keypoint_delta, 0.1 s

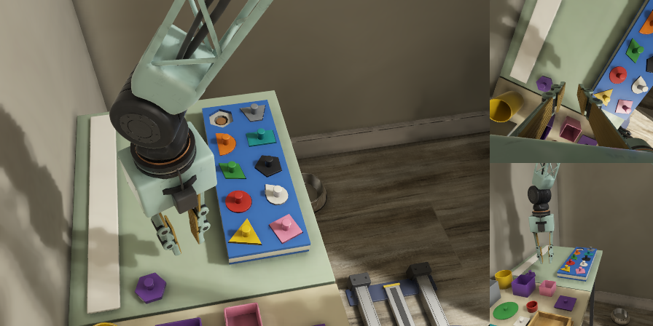R -110 769 437, 2 100 1, 86 -2 50, 34. Camera 1644, 0 79 62, 100 0 0

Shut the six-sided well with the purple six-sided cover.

R460510468496499498496501498
